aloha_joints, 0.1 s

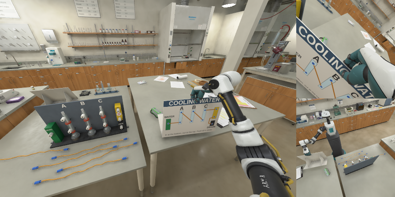R joints 40 55 100 58 -92 4, 514 -473 468, 11 1 -99, 99 9 11, 0, tips 17 43 123, 23 57 124, 6 53 125, -12 50 120, -28 56 108. Torso joints 439. Base. Head -16 30. Camera 79 -33 806, 83 -24 -51, -28 -96 0
[0.701, 0.952, 1.745, 1.013, -1.607, 0.076, 0.00, 0.017, 0.043, 0.123, 0.023, 0.057, 0.124, 0.006, 0.053, 0.125, -0.012, 0.050, 0.120, -0.028, 0.056, 0.108, 0.439, 0.000, 0.000, 0.000, -0.280, 0.529]

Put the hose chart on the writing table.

[0.736, 0.910, 1.689, 0.973, -1.666, 0.020, 0.00, 0.014, 0.067, 0.111, 0.020, 0.040, 0.116, 0.005, 0.041, 0.118, -0.011, 0.046, 0.118, -0.028, 0.056, 0.108, 0.439, 0.000, 0.000, 0.000, -0.280, 0.529]
